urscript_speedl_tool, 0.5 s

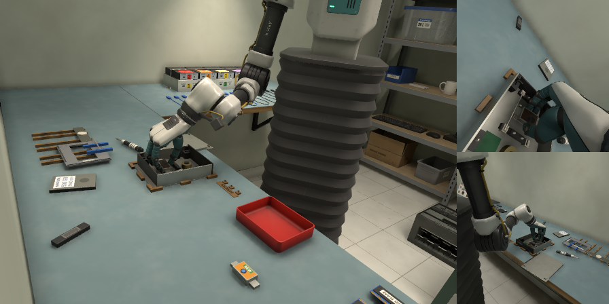R -141 398 809, -13 97 20, -83 0 -56, 21, tips 15 26 124, 23 62 125, 7 62 125, -10 42 56, -22 42 51. Base. Camera 1226, 4 40 92, 100 -9 0

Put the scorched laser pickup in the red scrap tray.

speedl(in_tool([-0.028, 0.001, -0.052, 0.01, 0.12, 0.00]), a=5)
rq_move(239)
set_thumb([0.000, 0.000, 0.000])
set_index([0.000, 0.000, 0.000])
set_middle([0.000, 0.000, 0.000])
set_ring([0.000, 0.000, 0.000])
set_little([0.000, 0.000, 0.000])
set_base([0.000, 0.000, 0.000])
